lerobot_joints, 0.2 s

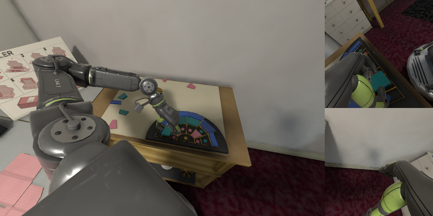R joints 77 42 -47 107 -123 103 -133, 520 -205 257, 0 0 -100, 100 0 0, 96, tips 15 -12 123, 21 106 124, 4 106 125, -13 107 122, -28 104 102. L joints 71 85 -89 127 108 -50 -39, 294 238 48, -16 -6 -98, -33 94 0, 19, tips 17 -23 107, 17 -69 108, 7 -45 62, -10 -43 55, -22 -42 51. Torso joints 310. Base. Head 44 49. Camera 77 55 536, 47 46 -75, 70 -72 0
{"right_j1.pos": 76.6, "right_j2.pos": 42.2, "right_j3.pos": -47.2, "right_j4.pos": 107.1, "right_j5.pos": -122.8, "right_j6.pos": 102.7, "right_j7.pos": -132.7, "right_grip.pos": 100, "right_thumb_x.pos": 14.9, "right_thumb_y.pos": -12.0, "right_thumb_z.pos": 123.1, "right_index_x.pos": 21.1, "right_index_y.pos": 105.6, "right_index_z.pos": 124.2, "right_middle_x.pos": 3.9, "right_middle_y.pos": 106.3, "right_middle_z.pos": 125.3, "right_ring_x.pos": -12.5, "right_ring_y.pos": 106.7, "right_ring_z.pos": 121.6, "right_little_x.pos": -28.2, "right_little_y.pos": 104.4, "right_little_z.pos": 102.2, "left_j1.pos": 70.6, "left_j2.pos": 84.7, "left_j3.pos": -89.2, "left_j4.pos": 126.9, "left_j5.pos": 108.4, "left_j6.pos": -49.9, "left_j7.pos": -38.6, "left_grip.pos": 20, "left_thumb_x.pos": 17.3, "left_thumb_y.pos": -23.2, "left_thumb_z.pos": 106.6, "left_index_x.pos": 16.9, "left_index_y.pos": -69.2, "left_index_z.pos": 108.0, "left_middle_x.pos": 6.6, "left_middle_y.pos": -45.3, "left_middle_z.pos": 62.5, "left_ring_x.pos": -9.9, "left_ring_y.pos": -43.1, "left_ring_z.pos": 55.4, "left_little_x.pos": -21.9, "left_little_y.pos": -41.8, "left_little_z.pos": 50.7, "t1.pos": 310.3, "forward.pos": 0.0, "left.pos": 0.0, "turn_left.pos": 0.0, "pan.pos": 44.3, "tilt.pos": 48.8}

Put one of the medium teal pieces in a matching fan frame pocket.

{"right_j1.pos": 76.6, "right_j2.pos": 42.2, "right_j3.pos": -47.2, "right_j4.pos": 107.2, "right_j5.pos": -122.8, "right_j6.pos": 102.7, "right_j7.pos": -132.7, "right_grip.pos": 100, "right_thumb_x.pos": 14.9, "right_thumb_y.pos": -12.0, "right_thumb_z.pos": 123.1, "right_index_x.pos": 21.1, "right_index_y.pos": 105.6, "right_index_z.pos": 124.3, "right_middle_x.pos": 3.9, "right_middle_y.pos": 106.3, "right_middle_z.pos": 125.3, "right_ring_x.pos": -12.6, "right_ring_y.pos": 106.7, "right_ring_z.pos": 121.6, "right_little_x.pos": -28.2, "right_little_y.pos": 104.3, "right_little_z.pos": 102.2, "left_j1.pos": 70.3, "left_j2.pos": 84.5, "left_j3.pos": -89.3, "left_j4.pos": 126.7, "left_j5.pos": 108.3, "left_j6.pos": -49.7, "left_j7.pos": -38.6, "left_grip.pos": 4, "left_thumb_x.pos": 17.5, "left_thumb_y.pos": -30.5, "left_thumb_z.pos": 104.0, "left_index_x.pos": 18.1, "left_index_y.pos": -61.0, "left_index_z.pos": 105.1, "left_middle_x.pos": 6.6, "left_middle_y.pos": -45.3, "left_middle_z.pos": 62.4, "left_ring_x.pos": -10.0, "left_ring_y.pos": -43.4, "left_ring_z.pos": 55.3, "left_little_x.pos": -21.5, "left_little_y.pos": -41.8, "left_little_z.pos": 50.7, "t1.pos": 310.3, "forward.pos": 0.0, "left.pos": -0.1, "turn_left.pos": 0.0, "pan.pos": 44.3, "tilt.pos": 48.8}
